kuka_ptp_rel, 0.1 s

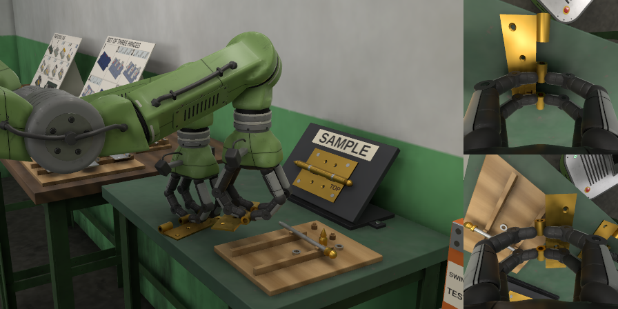R joints -23 -3 65 47 126 140 1, 504 -22 63, 0 0 -100, -85 53 -1, 7, tips 18 -12 130, 18 11 130, -18 11 130, -18 -12 130. L joints -11 -29 66 69 130 134 89, 427 131 1, 0 0 -100, -61 79 0, 7, tips 18 12 129, 18 -11 130, -18 -11 130, -18 12 130. Torso joints 730. Base. Camera 323 -847 415, 17 95 -28, 98 -18 0

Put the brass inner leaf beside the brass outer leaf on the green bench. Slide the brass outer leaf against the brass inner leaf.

R: GRIP(0.0)
L: PTP_REL {A1 -0.15, A2 0.19, A3 -0.11, A4 -0.11, A5 0.03, A6 -0.05, A7 0.19}
L: GRIP(0.0)
